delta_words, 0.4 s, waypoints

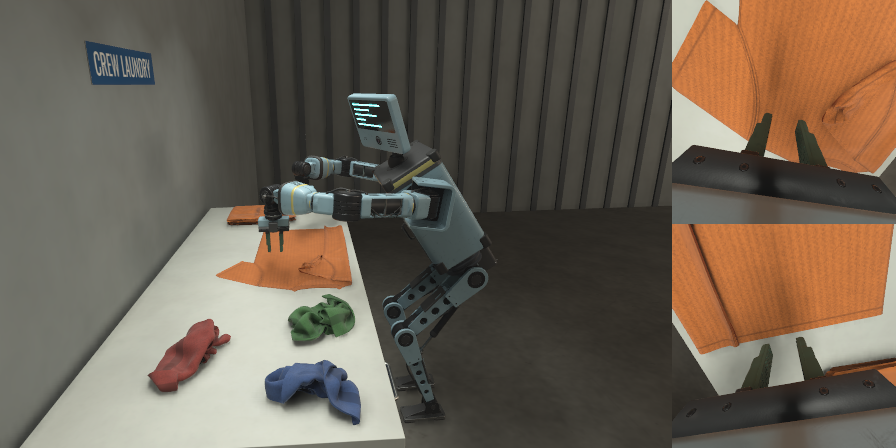R -172 587 2123, -1 100 0, -100 -1 -7, 34. L -240 588 1610, 0 100 0, 100 0 5, 34. Base. Camera 1489, -1 29 96, 100 2 0

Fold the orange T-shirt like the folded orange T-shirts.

R right 0 tipaway 0 B518500500
